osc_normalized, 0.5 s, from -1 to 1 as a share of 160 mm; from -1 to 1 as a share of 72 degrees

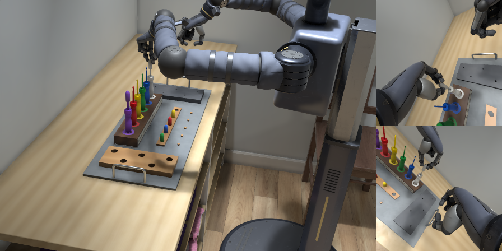R 539 -187 227, 0 0 -100, 92 40 0, 11, tips 17 28 106, 18 66 108, 6 44 74, -10 40 66, -21 39 59. L 631 -17 211, 5 -4 -100, -83 56 -6, 12, tips 15 -34 125, 24 -59 125, 6 -64 125, -10 -42 58, -22 -41 52. Base. Camera -101 1437 854, 32 -81 -50, -92 -39 5

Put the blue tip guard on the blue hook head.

[0.000, 0.000, 0.000, 0.000, 0.000, 0.000, 0.76, 0.000, 0.000, 0.000, 0.000, 0.000, 0.000, 0.000, 0.000, 0.000, 0.000, 0.000, 0.000, 0.000, 0.000, 0.000, -0.360, 0.363, 0.005, 0.007, 0.009, 0.033, 0.41, 0.000, 0.047, -0.001, 0.000, -0.043, -0.001, 0.000, -0.022, 0.000, 0.001, 0.006, 0.038, -0.004, 0.003, 0.025, 0.000, 0.000, 0.000]
